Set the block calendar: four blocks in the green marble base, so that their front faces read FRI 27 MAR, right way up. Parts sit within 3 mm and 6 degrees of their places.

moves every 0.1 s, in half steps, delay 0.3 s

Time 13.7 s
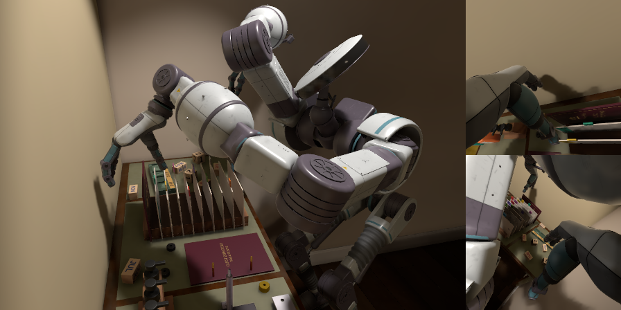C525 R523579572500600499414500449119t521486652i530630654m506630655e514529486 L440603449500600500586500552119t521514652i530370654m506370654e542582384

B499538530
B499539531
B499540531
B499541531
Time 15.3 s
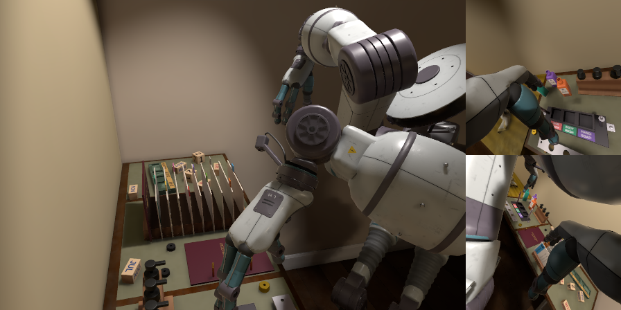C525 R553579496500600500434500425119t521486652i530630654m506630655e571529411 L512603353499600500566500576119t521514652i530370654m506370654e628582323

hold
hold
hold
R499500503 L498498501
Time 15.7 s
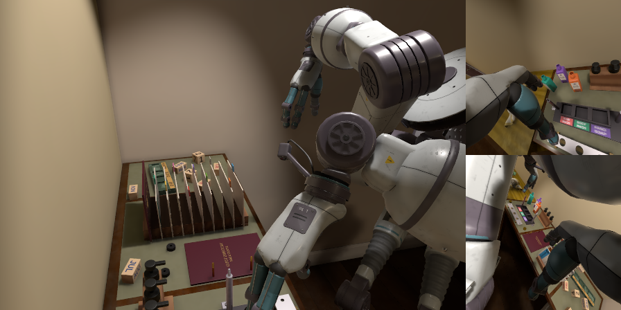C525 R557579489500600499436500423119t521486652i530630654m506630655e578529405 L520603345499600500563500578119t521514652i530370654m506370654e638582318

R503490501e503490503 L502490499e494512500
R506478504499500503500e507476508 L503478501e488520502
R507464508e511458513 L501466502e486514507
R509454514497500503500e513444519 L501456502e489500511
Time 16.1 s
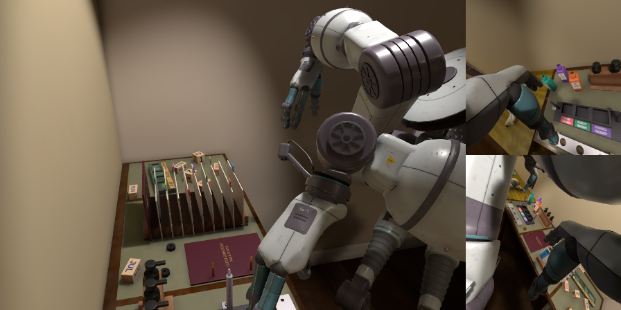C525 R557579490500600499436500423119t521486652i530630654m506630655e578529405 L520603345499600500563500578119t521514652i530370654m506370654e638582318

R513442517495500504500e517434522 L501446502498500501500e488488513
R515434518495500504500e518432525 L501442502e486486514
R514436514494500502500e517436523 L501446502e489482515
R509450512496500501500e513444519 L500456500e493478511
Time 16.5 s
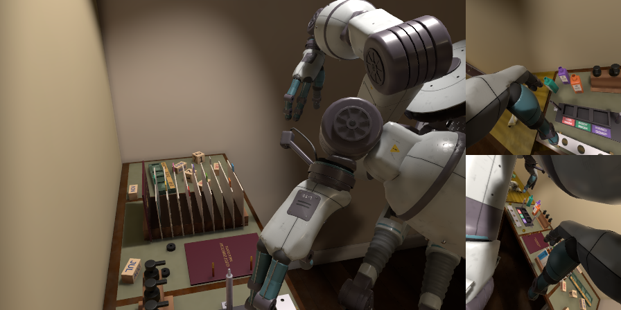C525 R558572491499600498436498423119t521486652i530630654m506630655e580521407 L521596345499600500563500578119t521514652i530370654m506370654e636584320

R508458510497500503500e512450515 L499462498e493478511
R507458508e512450515 L499462498e495478510
R508454510497500503500e512446515 L500458500e495474510
R508454510496500501500e513444517 L500456500e495474510
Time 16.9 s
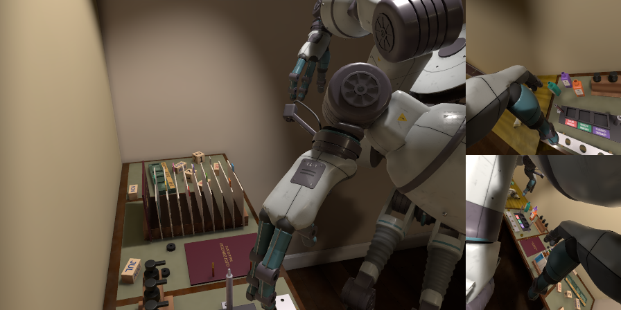C525 R561560494496600495436493423119t521486652i530630654m506630655e583508412 L521585345499600500563501578119t521514652i530370654m506370654e633580322

R509452512496500501500e513444517 L500454500e493472511
R508454510497500503500e513446517 L498456501e493474511
R508454510497500503500e512446515 L498456501e493474511
R508452510497500503500e513446517 L500454500e492474512
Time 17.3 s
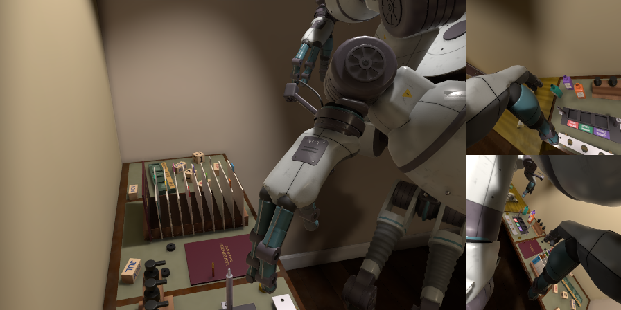C525 R562551496494600493436491423119t521486652i530630654m506630655e586497415 L521576345499600500563501578119t521514652i530370654m506370654e632575325

R508454510496500501500e513446517 L499456498e493474511
R508454510497500503500e513448517 L500458500e493474511
R507456508497500503500e512448515 L500458500e493476511
R508452510495500504500e513444517 L500456500e490478512
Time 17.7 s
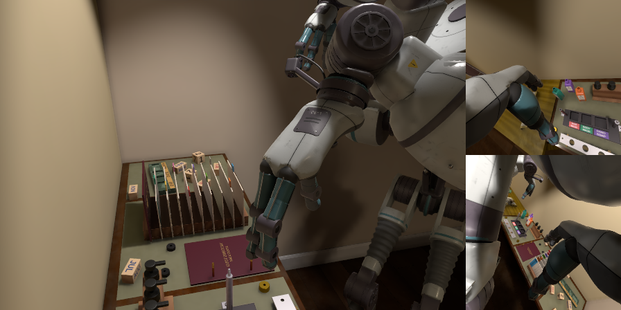C525 R564541498492599490437488424119t521486652i530630654m506630655e589486418 L521567345499600500563501578119t521514652i530370654m506370654e631569327

R508454510e513444519 L498456501e489480515
R506460511496500501500e515446516 L498466501e490486514
R505470507496500501500e511454513 L499476498e492494514
R503484503e507472508 L499492498502500499500e490510514
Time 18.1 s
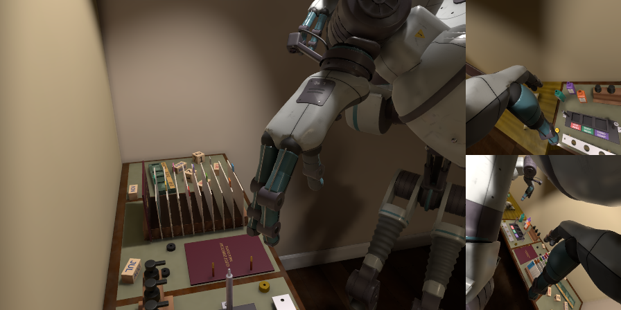C525 R565531500490599488437484424119t521486652i530630654m506630655e591475421 L521558345499600500563501578119t521514652i530370654m506370654e629564329

Re503490501 L499500498e489516511
hold
R499498498 L499498498
hold
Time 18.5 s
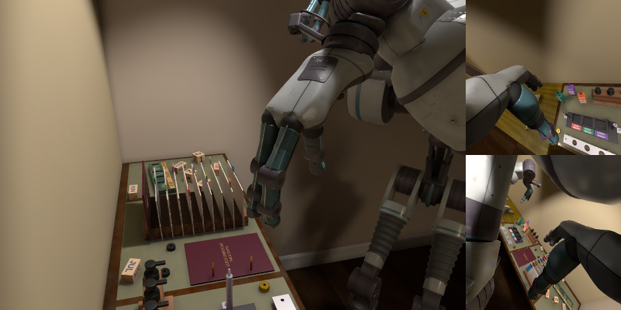C525 R566525501489598485437482424119t521486652i530630654m506630655e593466424 L521552345499600500563501578119t521514652i530370654m506370654e627563332

hold
Rm500499500
Ri497500500m500482500
Ri494500500m500450485
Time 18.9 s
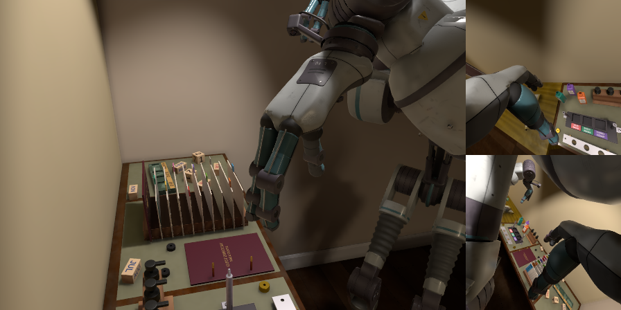C525 R566525501489598485437482424119t521486652i530630654m506630655e593466424 L520553345499600501563500578119t521514652i530370654m506370654e626565333

Ri493500499m502434457
Ri495500499m503448443
Rm503476457
hold
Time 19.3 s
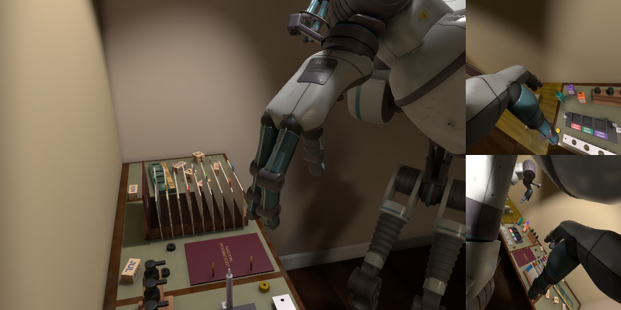C525 R566525501489598485437482424111t521486652i527629654m506606652e594466424 L520553345499600501563500578119t521514652i530370654m506370654e626565333

Rm500499494
hold
hold
hold
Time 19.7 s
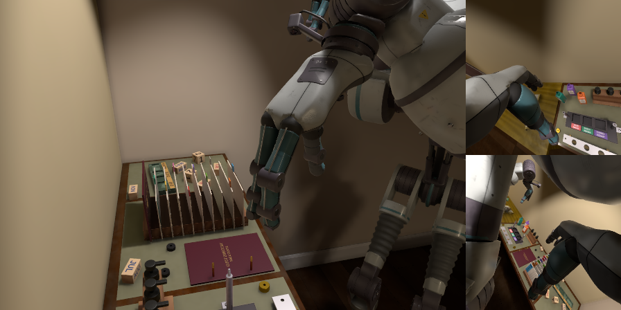C525 R566525501489598485437482424085t521486652i522629653m509554595e594466424 L520553345499600501563500578119t521514652i530370654m506370654e626565333

R480494516500502500500t500502501i499491502
R458490535502504499500t500505501i499487502e438486529
R432502553502508499500t500508501i500486501e392490543
R416520561502512499500t500511501i500489500e363502545
R411538559502518499500t500512501i500490500e348522544
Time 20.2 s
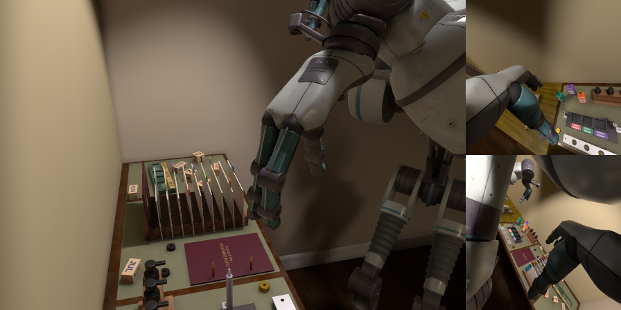C525 R564524503489598486436482425082t521487652i521624654m508554593e592466425 L521553345499600501563500578119t521514652i530370654m506370654e626565333

R413550554502522499500i500490500e348540540
R420560549504524499500t500505498i500489500
R423568546504526499500t500506499i500489500e408538528
R428572542502526499500t500508499i500495500e425534522
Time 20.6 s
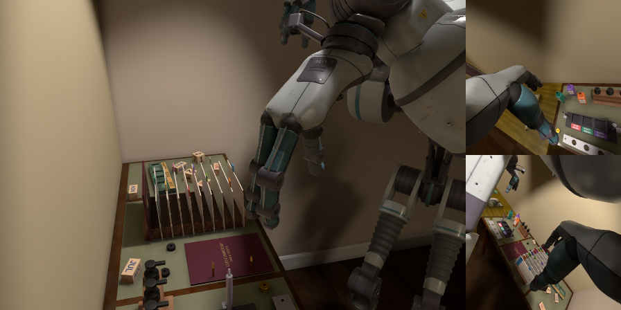C525 R548529515489599488429484431060t522501654i521608654m508554593e566466434 L520553345499600500563500577119t521514652i530370654m506370654e626565333

R429576539503528501500t500510500i500495500e425544517
R430580537504528500500t500511500e423556512
R427582534504528499500t500511500e428562508
R428584531502528499500t500503500i500497500m500500499
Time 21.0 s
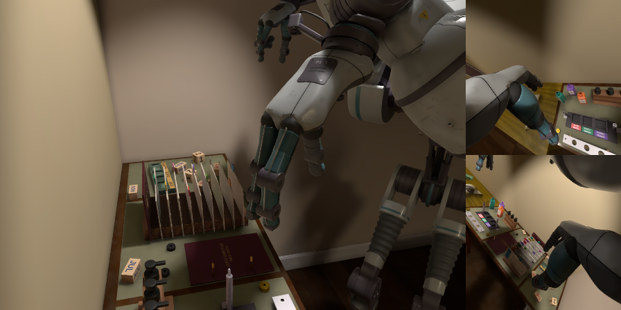C525 R532542524490599491418486444047t522509653i521597654m508554593e544474440 L521553345499600501563500578119t521514652i530370654m506370654e626565333

R433586532502528499500i500499500m500501500
R435586531502528499500t500501500m500500501
R435586531504528499500t500501500i500499500m500500501
R434586529504530499500t500505500i501495500m500500498
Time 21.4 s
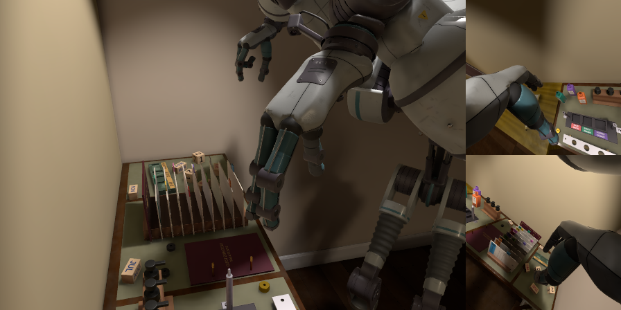C525 R518559531491599494409489461035t522519653i521594654m508554593e529486443 L520553345499600501563500578119t521514652i530370654m506370654e626565333

R435588526502530499500t500502500i500501500m500500499
R435588526502530499500t500503500i500499500
R436588528502528499500t500501500i500503500m500500501
R436588528502528499500i500501500e474558495
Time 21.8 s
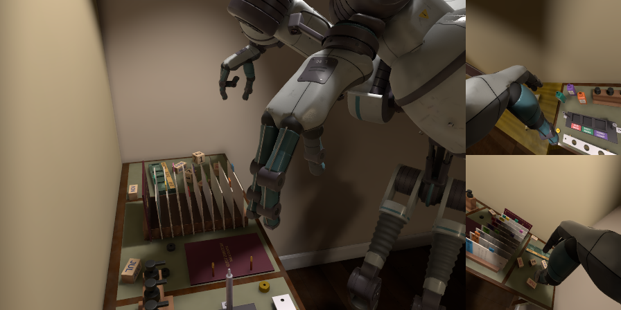C525 R504577538492600497402492480032t522521653i522591654m508554592e518500444 L520553345499600501563500578119t521514652i530370654m506370654e626565333

R435590526502530499500e480554492
R435590526502530499500
R434588525502530499500
R433588525502530499500
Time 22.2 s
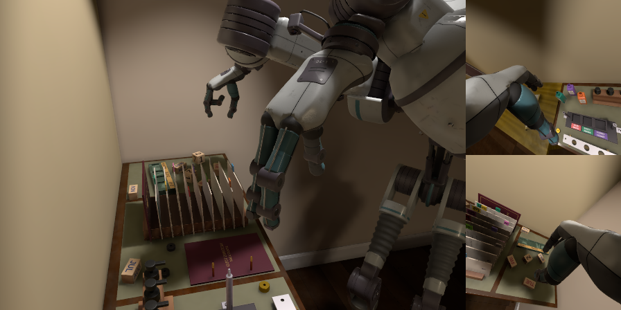C525 R491595544494600498400494499032t522522653i522594655m509554593e511513444 L520553345499600501563500578119t521514652i530370654m506370654e626564333

R433588527502530499500
R433588527501530497500
R431586528501530497500
R430584529502530499500
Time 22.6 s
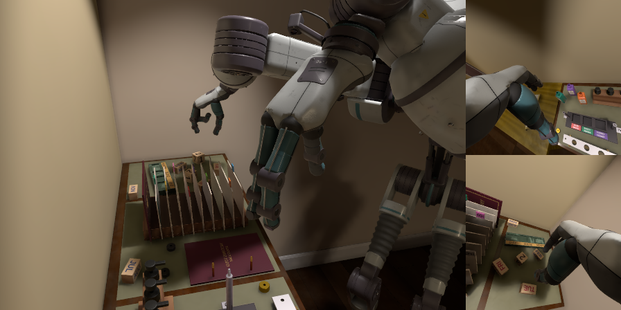C525 R478613550496600499402496520032t522522653i522594655m509554593e506524444 L520553345499600501563500578119t521514652i530370654m506370654e626565333

R432584530502530499500e483572506 Le502500499
R431578528499528498500e484568508
R435570526499526498500e484548519
R445552525502522499500e487524522
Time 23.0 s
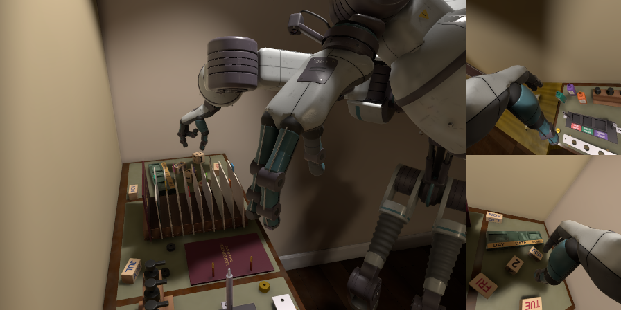C525 R464630557498600500408498540032t522522653i522594655m509554593e502534447 L520553345499600501563500578119t521514652i530370654m506370654e626565333

R458536518503516501500
R476518509503510501500
R490508502
hold
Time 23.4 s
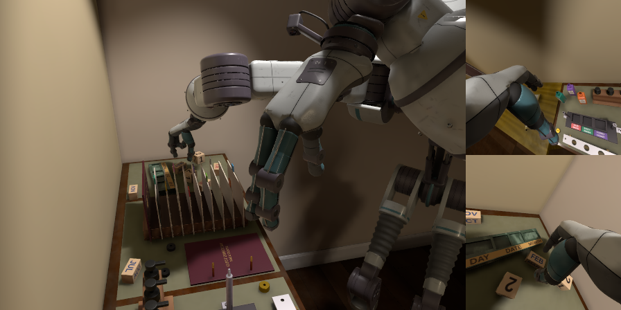C525 R452643562500600499416501554032t522522653i522594655m509554593e499544451 L520553345499600501563500578119t521514652i530370654m506370654e626565333

hold
hold
hold
hold
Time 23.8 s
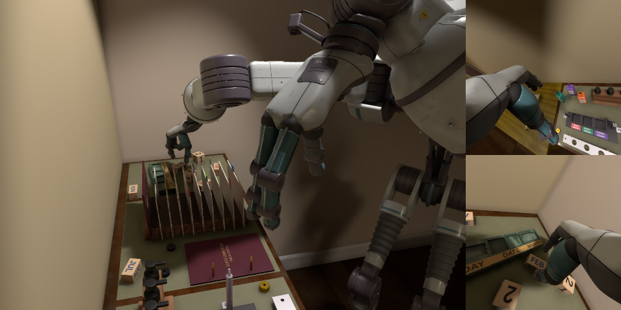C525 R450645563500600500418500557032t522522653i522594655m509554593e498545452 L520553345499600501563500578119t521514652i530370654m506370654e627564333

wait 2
R499504496t500503500i500497500
R499510496499498498500t500505500i500496500
R499516496i500496500
R499520498t500504500i500496500
R500522500i500496500
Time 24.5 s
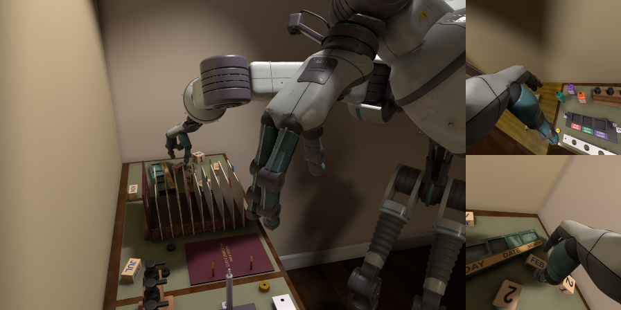C525 R450645563499600500418499557031t522523653i522593655m509554593e498545452 L520553345499600501563500578119t521514652i530370654m506370654e626564333

R502520499t499503500i500496500
R502518499t499503500i500496500
R500516500t500504500i501496500
R501512502t500504500i500496500
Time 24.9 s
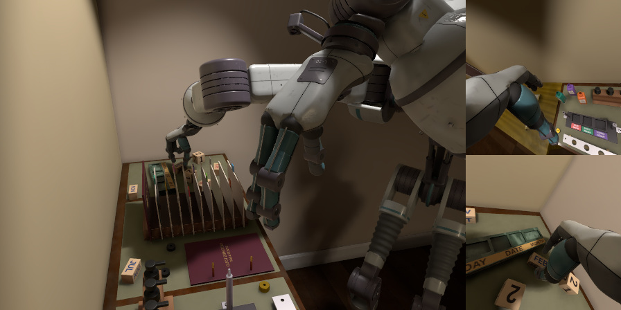C525 R450649562500600500417500556023t522528653i522588655m509554593e498547452 L520553345499600501563500578119t521514652i530370654m506370654e626564333

R500510500t500504500i500496500
Rt500504500i500496500
R500502500t500504500i501496500
Rt500501500i500499500
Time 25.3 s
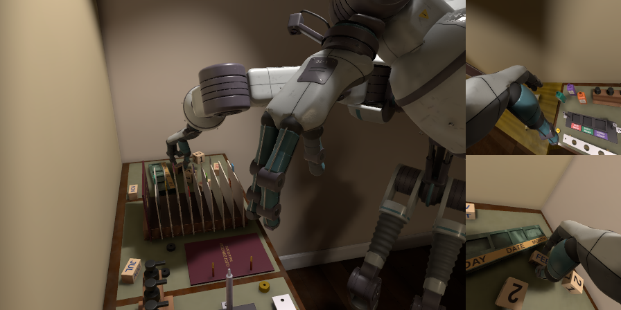C525 R450652562500600500417500556017t521532653i523584655m509554593e497550452 L520553345499600501563500578119t521514652i530370654m506370654e626564333

Rt500504499i500496499m500500498
R498496501t501507498i501492498m500499496
R494478500500494500500
R487458499500484500500t500508498i501491498m500500496
R470450499500466500500i501492498m500500496
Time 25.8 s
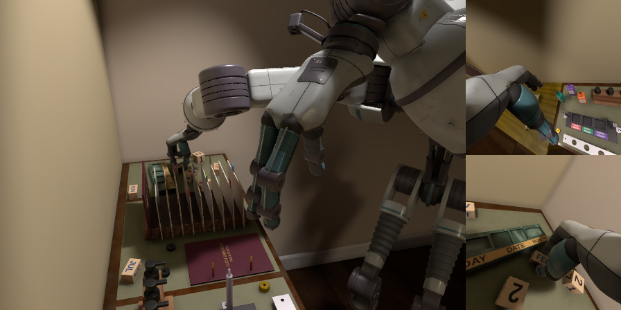C525 R450652562500600500417500556014t521534653i523581655m509554592e497551452 L520553345499600501563500578119t521514652i530370654m506370654e626564333

R454456498500450500500m500500496
R444470499500440500500t501508498m500500496
R440478499498436501500
R438486500498434501500m500500496
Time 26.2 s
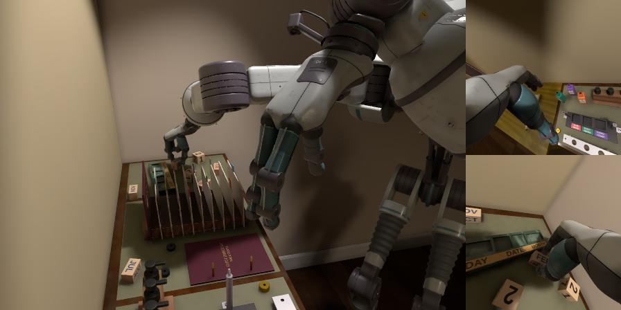C525 R447646562500600500411500546012t521535653i523580655m509554587e497548454 L521553345499600501563500578119t521514652i530370654m506370654e626564333

R440490499498434501500
R448500498498442501500m500501497
R455510500498452501500 L500500500
R470526499498468501500
